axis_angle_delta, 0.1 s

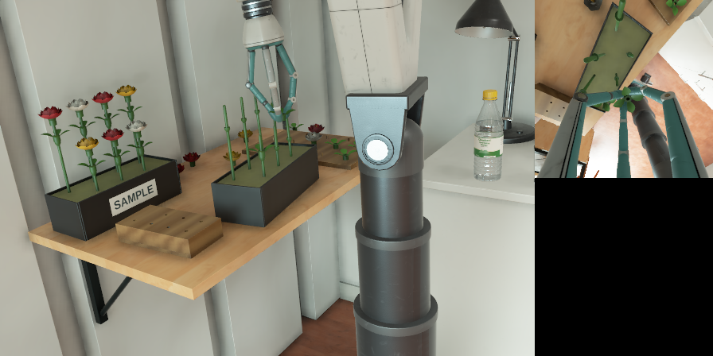R 294 -213 195, -12 1 -99, -99 3 12, 8, tips 0 -5 199, 12 6 200, -12 6 200. Base. Camera -235 845 498, 45 -82 -35, -89 -44 -10

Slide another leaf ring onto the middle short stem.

position: 0.5 -0.1 -0.1; rotation: -0.32 0.95 0.00 0.7; gripper: 0.0; thumb: 0.0 0.1 0.0; index: -0.6 -0.1 -0.2; middle: 0.7 -0.1 -0.3
base: 0.0 0.0 0.0
